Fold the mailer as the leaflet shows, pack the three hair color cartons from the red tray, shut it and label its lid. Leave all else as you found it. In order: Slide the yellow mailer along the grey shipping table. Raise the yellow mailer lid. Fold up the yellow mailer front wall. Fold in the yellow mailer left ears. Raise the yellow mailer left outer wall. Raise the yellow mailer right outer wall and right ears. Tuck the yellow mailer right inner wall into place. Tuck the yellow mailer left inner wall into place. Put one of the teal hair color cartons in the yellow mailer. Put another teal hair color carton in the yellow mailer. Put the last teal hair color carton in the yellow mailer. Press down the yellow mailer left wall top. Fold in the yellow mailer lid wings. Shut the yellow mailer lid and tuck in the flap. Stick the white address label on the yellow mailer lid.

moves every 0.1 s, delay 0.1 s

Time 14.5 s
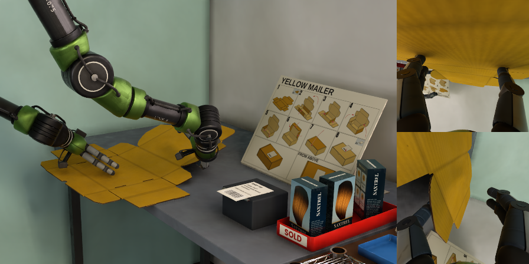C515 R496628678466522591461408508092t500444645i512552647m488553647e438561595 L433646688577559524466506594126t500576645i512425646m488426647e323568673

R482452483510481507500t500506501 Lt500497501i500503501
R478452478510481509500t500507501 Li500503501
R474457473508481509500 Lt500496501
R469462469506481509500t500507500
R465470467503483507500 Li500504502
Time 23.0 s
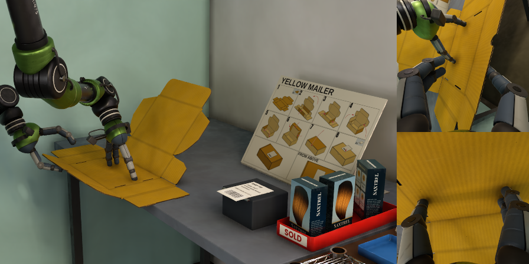C515 R447646676515598511449499586126t500424645i512576646m488574646e410566605 L405633676590544505464579450071t500548645i512459646m488460646e297555641

Ri500483505 L533484527490487503500t500490500
L535493529490487502500t500489500
Rt500505502i500482506 L534502528490488502500
Rt500506502 L531509526491489502500t500491500
Ri500481506 L525511521493491501500t500491500
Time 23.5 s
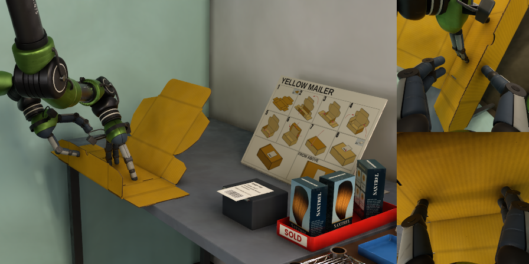C515 R447646676515598510449499586126t500424645i512576645m488574646e410565606 L416628685586550513471568433067t500544645i512459646m488460646e305560646

L517508514
Ri500480506 L504502503500499499500
Ri500479507 L487493489505505498500
L474490477510510497500t500498500
Rt500507503i500478507 L465494469513514497500t500500501
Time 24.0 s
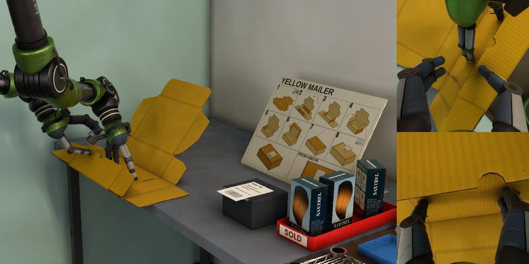C515 R447646676515598510449499586126t500424645i512576645m488574646e410565605 L421629690585551515474565428060t500536645i512459646m488460646e310562648

L461500466513515496500t500503501
L458503465512514496500t500504500
Ri500477507 L457495467511514499500t500504500
L458477472512517507500t500504499
Rt500508503i500476507 L462461483515522514500t500503500
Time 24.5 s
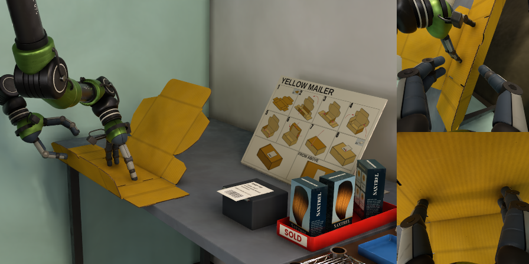C515 R447646676515598510449498586126t500424645i512576646m488574646e410566605 L405628676589545507465577446062t500539646i512459646m488460646e296553640

L468454495517526520500
L476458511519528523500
Ri500475507 L486467527519528524500
L498479543519528525500
Ri500474507 L510491558519527524500
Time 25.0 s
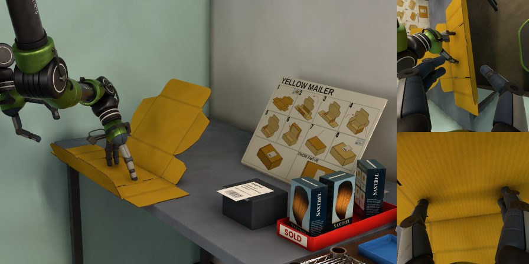C515 R447646676515598511449498586126t500424645i512576646m488574646e410565605 L392612674574566490433572483065t500542646i512459646m488460646e291549637

Rt500509504 L520501567518526523500
Ri500473507 L526510571516523521500
L530515571514520518500
L533519570512517516500
Ri500472507 L534522569511516514500
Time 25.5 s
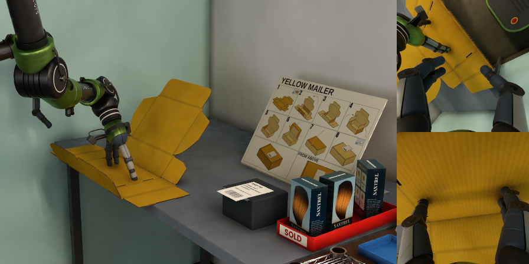C515 R447646676515598510449499586126t500424645i512576646m488574646e410566605 L398613699546588487416548526065t500542646i512459646m488460646e317565652

L535524567510514513500
Rt500510503 L535525566510513512500
Rt500510504i500471508 L535526565509512511500
L535527564509512510500
Rt500510504 L535527564509511509500
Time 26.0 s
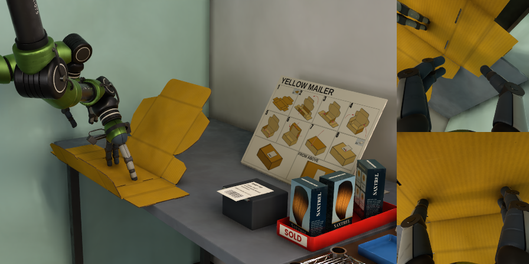C515 R447646676514598510449498586126t500424645i512576646m488574646e410566605 L411623727527596492417528549065t500542646i512459646m488460646e343570670

Rt500511504i500470507 L535527562508511508500
L533526557507509508500
L527521546506507506500
L517513528
Ri500469507
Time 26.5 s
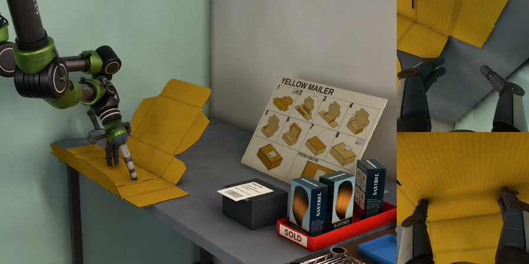C515 R447646676514598510448498586126t500424645i512575646m488574646e410566605 L424634751515599498423513562065t500542646i512459646m488460646e364566687

L502501503501501500500
Rt500512504
Ri500468507
L501501499
L507508496501500496500
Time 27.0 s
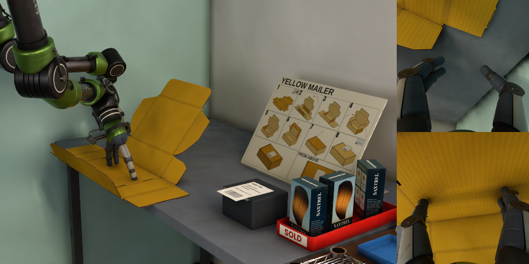C515 R447646676514598511449498586126t500424645i512575646m488574646e410566605 L426636755514599500424511564065t500542646i512459646m488460646e366564689

Rt500512504 L514516492501500492500
L519521487501500491500
Ri500467506 L520520485501500493500
L513511483
L504501483500501498500
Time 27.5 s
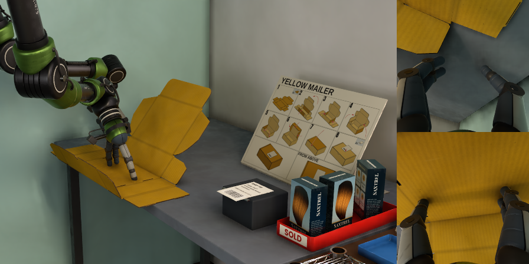C515 R447646676514598510449498586126t500425645i512575646m488574646e410566605 L431642751522598501425516564065t500542646i512459646m488460646e366565688

Rt500512505i500466507 L494491482498501500500
L487485480495501501500
Rt500513505 L483484478494500501500
L482485477494500501500
Ri500465507 L482488475496500501500
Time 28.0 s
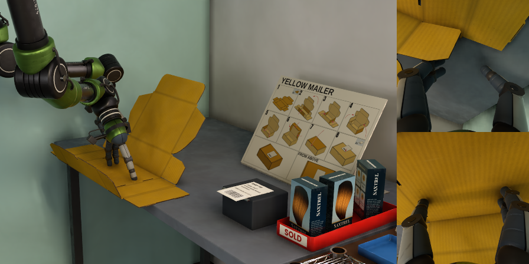C515 R447646676514598510449499586126t500424645i512575646m488574646e410565605 L429639744522597497426519564065t500542646i512459646m488460646e362567684

L483491473
Ri500465507 L487495470
Ri500465508 L492497468i500499501
L499499467m500497500
L503500468
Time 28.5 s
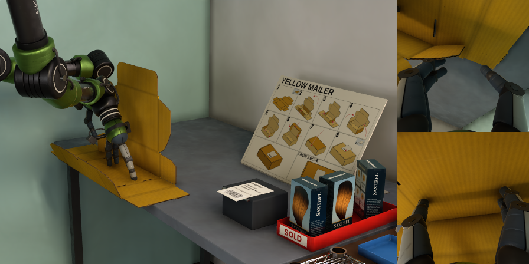C515 R446646676514598510449498586126t500425646i512574646m488574646e410566605 L423636733522597493425521563064t500542646i512460646m488462647e353569677

L490499480501503500500i500495500m500496500
Rt500508502i500475505 L472495495503505499500i500492500
Rt500506501i500480504 L454492507504506499500i500490500m500497500
Rt500504501i500482504 L444490510505506498500i500492499
Rt500502501i500483504 L438491500505507498500i500496499m500500499
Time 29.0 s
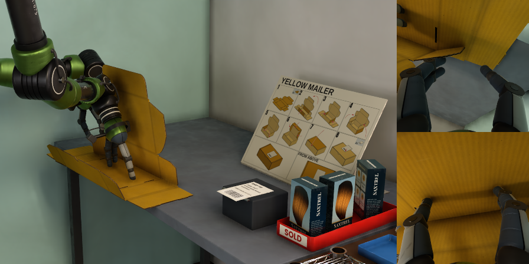C515 R446645675512599512447496585121t500431648i512564650m488574646e409566603 L417634729524597495427522565067t500542646i512459647m488458647e346570672

Rt500501501i500485504 L435493486505507498500i500498499m500501500
Rt500499500i500488503 L437492478508506499500i500502500
Rt500499500i500490503 L439494474510505500500i500504500
Rt500497499i500492502 L443502471510505500500m500501500
Rt500496499i500495502 L449511467509505498500
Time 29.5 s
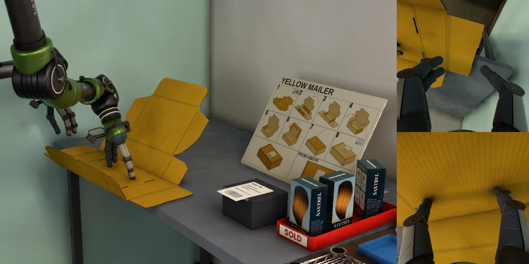C515 R446645675513599512447497585121t500431648i512563650m488574646e409566604 L391630724526596501433517572067t500542646i512457647m488459647e324567654

Rt500495498i500497501 L458518465507505496500
Rt500495498i500498501 L467522464505504495500
R502515498t500495498i500500501 L482524466501504495500
Ri500501500 L497524469499503495500
Rt500496498i500502499 L514518483
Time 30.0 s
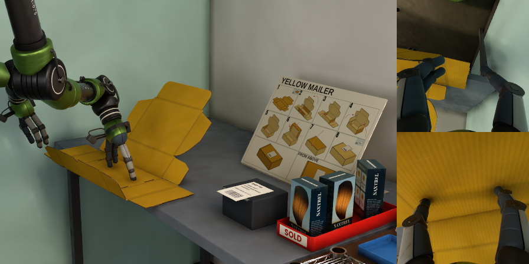C515 R446645675513598512447496585126t500427646i512566650m488574646e409566604 L374636710532594509439513578066t500542646i512459647m488459646e305557637

Ri500503499 L527511499
Ri500504499 L537506510m500493501
Ri500505498 L543505514m500485502
Ri500506498 L546506511m500481503
Rt500501501i500506498 L546507506m500476503
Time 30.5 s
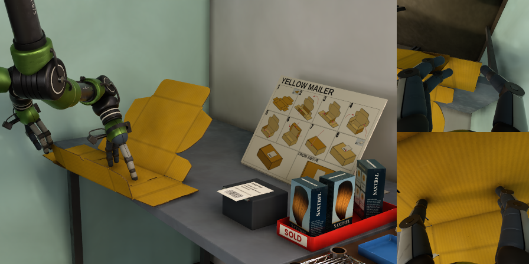C515 R447646675513598513448496585126t500422644i512569648m488574646e410566604 L382639708536593507441518579058t500542646i512459647m488475644e305559644

Rt500503501i500504499 L545507498500500503500m500469503
Rt500504502 L541504492m500470501
Rt500506503 L529504491m500471500
Rt500507504i500494503 L515503492m500477498
Rt500508504i500492504 Lm500490498
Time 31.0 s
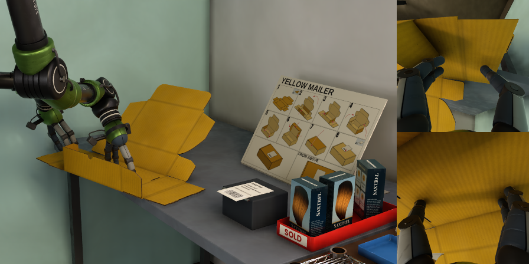C515 R447647675514598510447499585126t500420643i512581644m488575646e409566605 L399641709535593506440518578070t500542646i512459647m488450647e314565656

Rt500508504i500490505m500499501 Lm500498499
Rt500509503i500489505 Lm500504500
Rt500509504i500487506m500498501 Lm500508500
Rt500510504i500486506 Lm500512501
Rt500510504i500484506 Lm500513501
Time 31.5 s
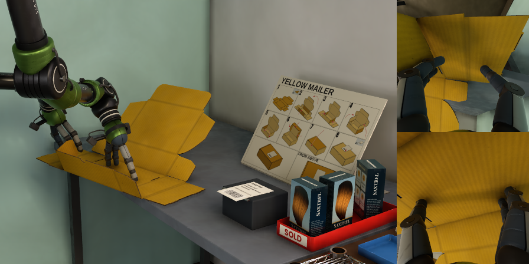C515 R447647675515598510448500585126t500422644i512581644m488575646e409566605 L400641708534594507440516578073t500542646i512459647m488446646e315566658

Rt500511504i500483507m500498501 L501501502
Rt500512504i500481507 Lm500506500
Ri500480507m500498501
Rt500512505i500479508
Rt500512505i500478508m500498501 Lm500501500
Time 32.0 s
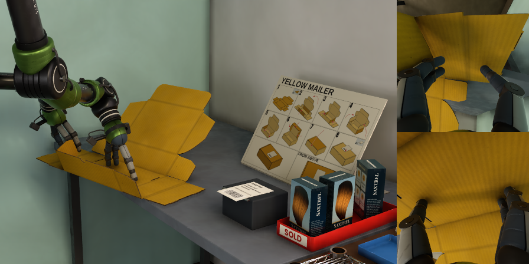C515 R447647675515598510448499585126t500423644i512580644m488574647e409566605 L400641708534594507440516578066t500542646i512459647m488459647e315566658

Rt500513505i500476507
Ri500475507
R500510498498502499500t500514505i500474508m500498500
R501510497498505499500i500474508 L503500500
R502510497498507499500t500514505i500473508 L505500499
R503510497499509499500i500472508 L507501499500501500500
R503510497499510499500i500471509m500501500 L507501499
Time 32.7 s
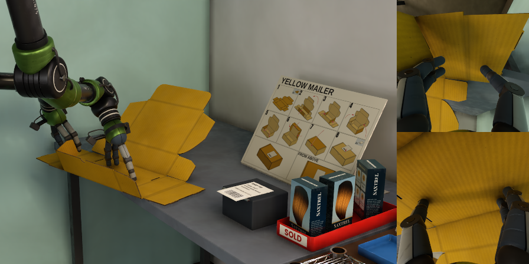C515 R446646675515598509450500586126t500425645i512579644m488572647e410565606 L401641708534594507440516579066t500542646i512459647m488459647e315566658

R503511497498511500500i500471508 L506501500
R503511497498511500500i500471508m500502500 L506500499500501500500
R503511496498512500500t500510504 L506500499
R503512496498512499500 L506500499
R503512496498512499500i500472507 L505500500500501500500
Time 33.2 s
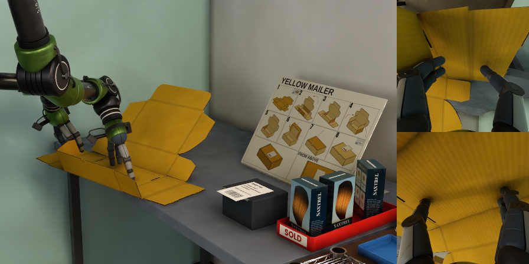C515 R447646676515598508459499591126t500427646i512575646m488574647e411564608 L403641708535594506442516579066t500542646i512459647m488459647e316566659

R502512495498512499500t500507503 L505501500
R502513495498512499500t500507502 L504501500
R502513495498511499500t500506502i500474506 L504500499
Rt500505501
Rt500504501i500475506
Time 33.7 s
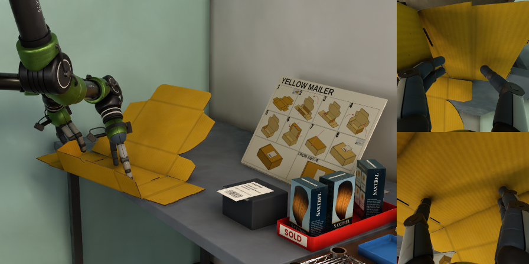C515 R448646676517598507469499595126t500429647i512573647m488574647e412564610 L404641708535594506442517580066t500542646i512460647m488459647e317567660

R502513495t500503501i500476506
Rt500503501
Rt500502501i500478506 Li500499500
Rt500502501
Rt500501501i500479505
Ri500480505
Rt500501500i500481505 L502501499
Rt500501500
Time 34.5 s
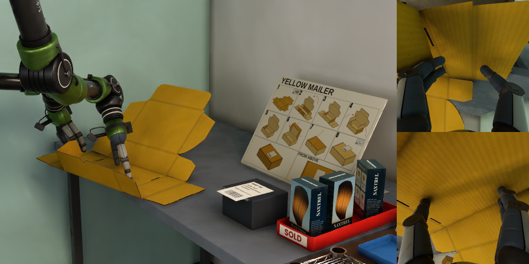C515 R448646676516598507472498596126t500427647i512571648m488574647e412564610 L404641708535594506442517580066t500542646i512460647m488459647e317567660

Rt500500499i500482505
Rt500499500i500483505
Rt500499500i500483504
Rt500499500i500484504
Rt500498500i500485504 L500500501500501501500
R502511495498503500500 L489498506500502503500
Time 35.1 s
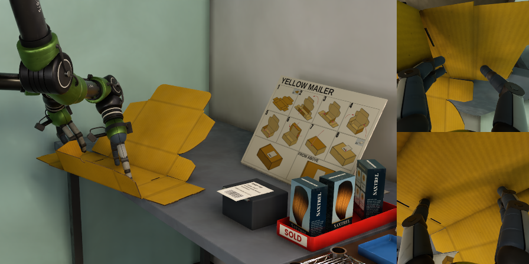C515 R448646676516598507472498596126t500427646i512571648m488574647e412564610 L405641707535594506442517580066t500542646i512459647m488459647e317567660

R502509496500503500500t500498499i500486504 L475496511501503505500
R502507497502503501500i500487504 L463495516502503506500
R501505498503503501500i500488503 L456494517503503507500
R501503499504502502500i500490503 L454495513503503507500
R501501499505502502500i500493502 L454496505503503506500
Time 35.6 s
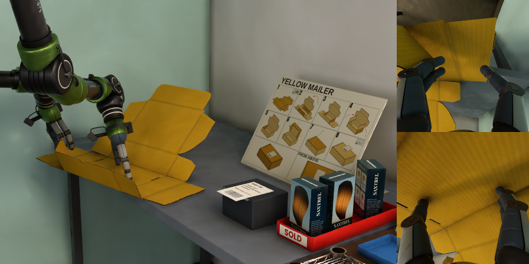C515 R448646677516598509473496596126t500424645i512567649m488574647e412564610 L392639713529596506445511582066t500542646i512459647m488459647e314565654

R501501498505501502500i500496501 L457500490502502505500
Ri500501500 L461504476
R500502498t500502501i500509497 L463508466
Rt500503501i500511497 L466512463
Ri500509497 L474523471
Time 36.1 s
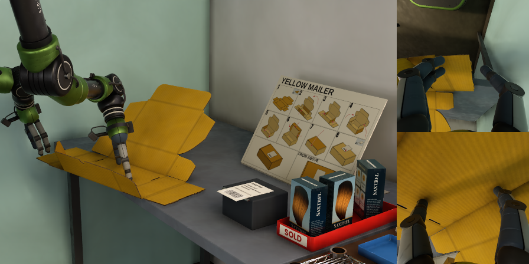C515 R448645677515598512475493596126t500423645i512567649m488574647e412564608 L376640707524597507446507584066t500542646i512459647m488459647e304559645

Ri500505498 L485535483
Rt500504502 L499535498
L509528509
R500503498 L514516516
R499503498 L514507518
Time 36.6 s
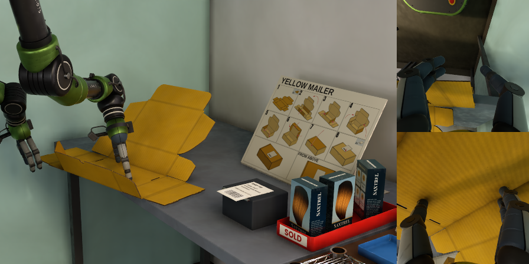C515 R448645677515598511475493596126t500423645i512573647m488574647e412564608 L372652703524597507446507584066t500542646i512459647m488459647e300558647

R498503498t500505502 L512502518
R497503498 L510500517
R497503497 L510500517
R496503497 L509500517
L510499517
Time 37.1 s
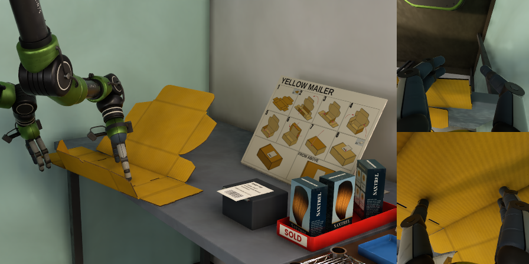C515 R447645677515598511474493596126t500425645i512574647m488574647e411564608 L377653711524597507446507584066t500542646i512459647m488459647e308561646

R497504497t500504502 L510499516
R497504497 L511499516
R496504497 L511500515
L512500515
R496504497 L511500514
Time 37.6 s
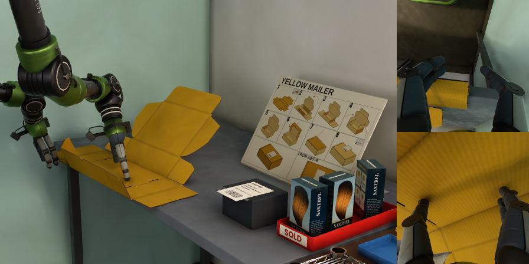C515 R446645676515598511474493596126t500425646i512574647m488574647e411565607 L381653717524597507446507584066t500542646i512459647m488459647e315564648

L508499511
hold
hold
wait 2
Rt500504501
Lm500501500
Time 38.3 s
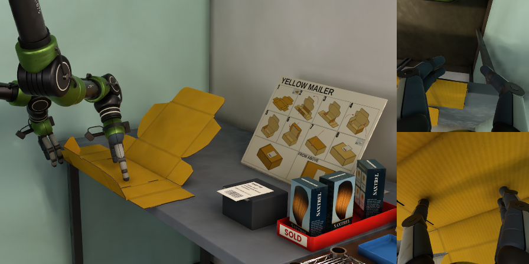C515 R446645676515598511474493596126t500425645i512574647m488574647e411565607 L384653721524597507446507584066t500542646i512459647m488459647e319565650

L500499498
L499499498
hold
hold
Rt500504502
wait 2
L495487496
L493475494
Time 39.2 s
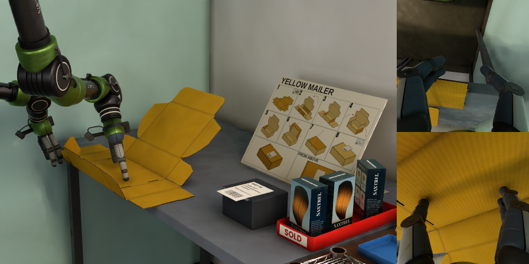C515 R446645676515598511474493596126t500425645i512574647m488574647e411565607 L383653721524597507446507584066t500542646i512459647m488460647e319565650

L500467499500499500500
R499502498 L513466508499497501500
R499495498 L529473518497494502500
R500488498502499501500 L539482525496492503500
R505488496500493500500 L544489529495491503500
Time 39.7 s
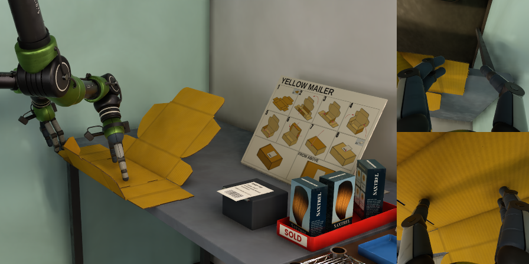C515 R446644676515598511474493596126t500427646i512574647m488574647e411565607 L387641723522597507443507581066t500542646i512459647m488460647e319566650

R509491494497486498500t500499500 L546491531495490503500
R512496492494480497500t500497499 L546492531495490503500
R512499492493479497500 L546492530496491503500
R508505494495485497500t500498499 L546493530496493503500
R504512496497492498500 L546494530497494503500
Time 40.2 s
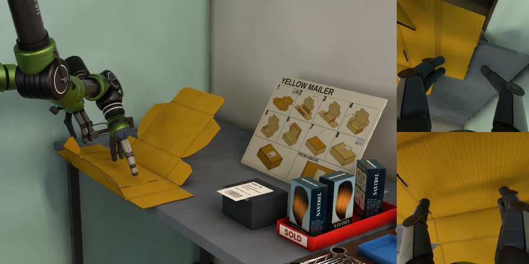C515 R449642674515599509454499589126t500426646i512574647m488574647e410566604 L406638736517598503432510572066t500542646i512459647m488460647e339570667

R501518498499497499500 L546495530497494502500
R500521499 L546495530498495502500
R500516499 L546495530498496501500
L544497528499496501500
L539503515501497500500
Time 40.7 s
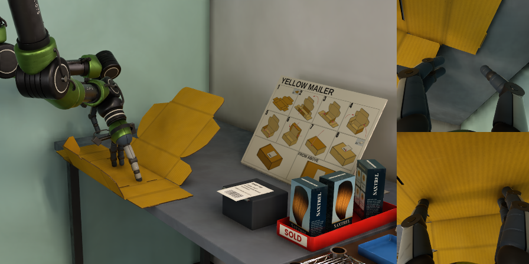C515 R450646674515598510450499587126t500425645i512578645m488574647e410565605 L425636748514599500426510567066t500542646i512459647m488460647e360567684

Ri500495503 L533510502504498499500
Ri500494503 L524515491505500498500
L518517488504500498500
Ri500493503 L512518489
Ri500492503 L510517491
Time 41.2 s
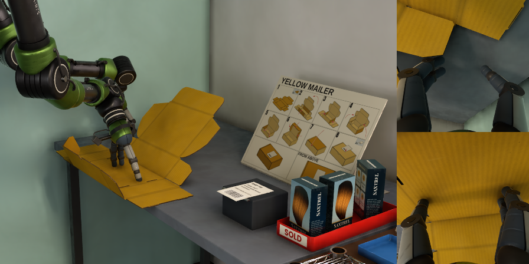C515 R450646674515598510450499586126t500424645i512577645m488574647e410566605 L437641749515599505425508566066t500542646i512459647m488460647e371563689

L506512494
Ri500491504
L501502498
Rt500502501i500490504
hold
Ri500489504
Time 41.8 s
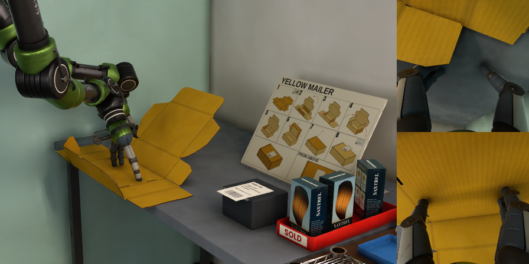C515 R450646674514598510450499586126t500424645i512576646m488574647e410566605 L439645747516599505425509566066t500542646i512459647m488460647e374562689

hold
Ri500488504
Rt500503501 L500500500
Ri500487504
hold
Ri500486505
Rt500504502 L500500500
Ri500485506
hold
Ri500484506 L498496499
Rt500504502 L495490497
Rt500505502i500483506 L492484494498501499500
L490480491495501497500
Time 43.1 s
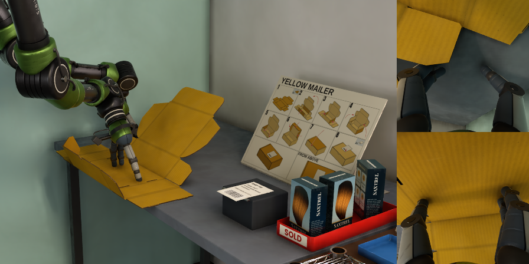C515 R450646674514598510450499586126t500424645i512576646m488574647e410566605 L438643746516599505425509566066t500542646i512459647m488460647e373562689

Ri500482506 L489479487492502496500
L488480484491501496500i500501500
Ri500481506 L487483481492501497500
L488485478
Ri500480506 L490488475497501499500
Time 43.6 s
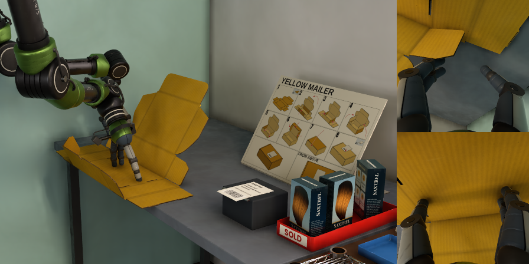C515 R450646674514598510450499586126t500424645i512576646m488574647e410566605 L433636741520598495427519565065t500542646i512460647m488460647e365566685

Rt500506503 L493492472i500499500
Ri500480506 L497496471
Ri500479506 L501500470m500499500
L504502475i500497500
L504502484
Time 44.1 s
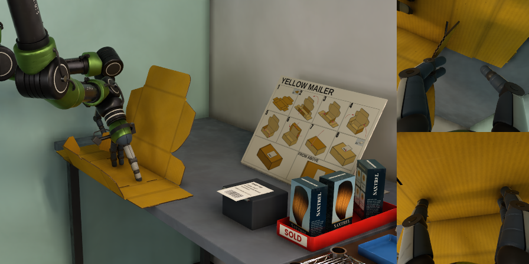C515 R450646674514598510450498586126t500424645i512576646m488574647e411566605 L431633729521597493427521566064t500542646i512461647m488460647e359568679

Rt500507503i500479506 Li500497500
Ri500478506 Li500497500
Li500497500
Rt500508503
Rt500508502i500477506
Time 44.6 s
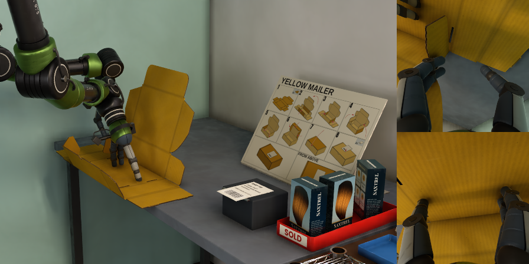C515 R450646674514598510450499586126t500424645i512576646m488574647e410566605 L432633727521597493427521566065t500542646i512460646m488459647e358568678

hold
Rt500508502 L495499506i500497501
Ri500476507 L486499515501500499500
L476498523502501499500
Rt500508504i500475507 L467499525503502498500i500499500
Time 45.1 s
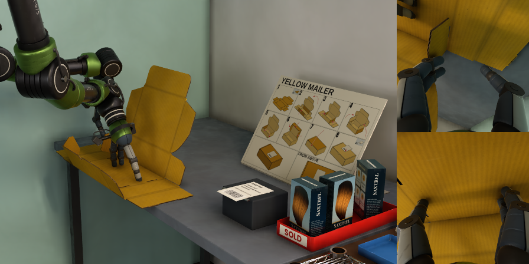C515 R450646674514598510450498586126t500424644i512576646m488574647e410566605 L430633729522597493428521566067t500542646i512457647m488459647e357568678

Rt500509504i500474507 L460498522505504497500
L453498516506505497500i500502500
Ri500474507 L448500505509506495500
Ri500473507 L444503491512506493500
L442507479515506492500i500501499
